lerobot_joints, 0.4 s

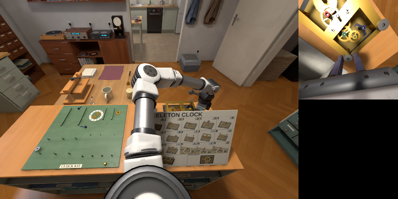R joints -6 103 112 90 77 69 -136, 696 -325 75, 1 0 -100, 83 -56 1, 31. Torso joints 669. Base. Camera 251 -2 663, 70 -2 -71, -3 -100 0
{"j1.pos": -5.5, "j2.pos": 103.2, "j3.pos": 111.6, "j4.pos": 89.8, "j5.pos": 76.6, "j6.pos": 69.0, "j7.pos": -135.6, "grip.pos": 28, "t1.pos": 669.4, "forward.pos": 0.0, "left.pos": 0.0, "turn_left.pos": 0.0}

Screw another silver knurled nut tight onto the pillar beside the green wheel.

{"j1.pos": -5.5, "j2.pos": 103.2, "j3.pos": 111.6, "j4.pos": 89.8, "j5.pos": 76.7, "j6.pos": 69.0, "j7.pos": -135.6, "grip.pos": 0, "t1.pos": 669.4, "forward.pos": 0.0, "left.pos": -0.2, "turn_left.pos": 0.0}
